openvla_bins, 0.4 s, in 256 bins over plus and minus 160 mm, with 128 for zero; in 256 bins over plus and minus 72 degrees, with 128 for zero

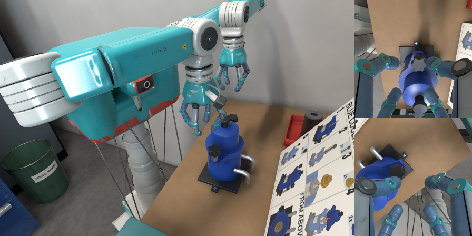R 65 17 531, 12 83 54, -90 -14 40, 44, tips 0 -29 123, 29 0 123, 0 29 123, -29 0 123. L 185 -111 702, 12 83 54, 96 -24 15, 49, tips 0 31 123, 32 0 123, 0 -31 123, -32 0 123. Base. Camera 596, -12 -83 -54

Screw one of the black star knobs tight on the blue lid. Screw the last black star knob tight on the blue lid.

128 129 129 128 128 128 90 128 128 128 128 128 128 128 128 128 128 128 128 128 128 128 128 128 128 100 128 128 128 128 128 128 128 128 128 128 128 128 128 128 128
